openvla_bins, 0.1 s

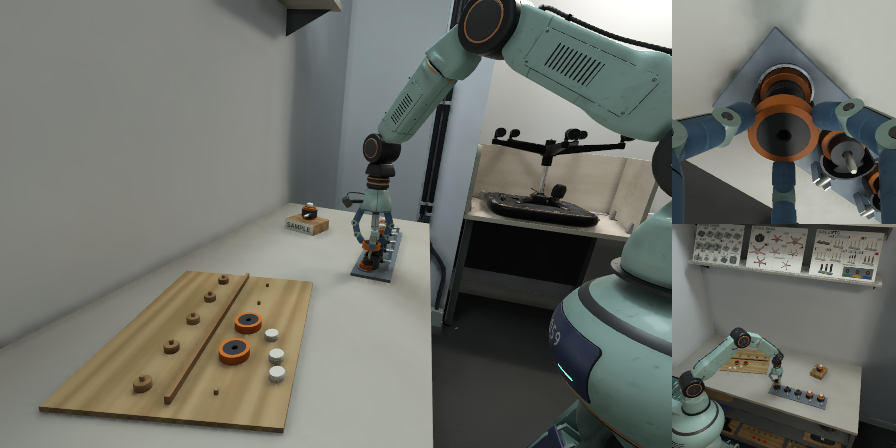R 99 48 913, -7 96 27, 6 -27 96, 44, tips 0 -30 146, 26 15 146, -26 15 146. Base. Camera 391, 9 -95 -29

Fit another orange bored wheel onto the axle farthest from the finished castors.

127 133 129 128 128 128 54 128 128 128 128 128 128 128 128 128 128 128 128
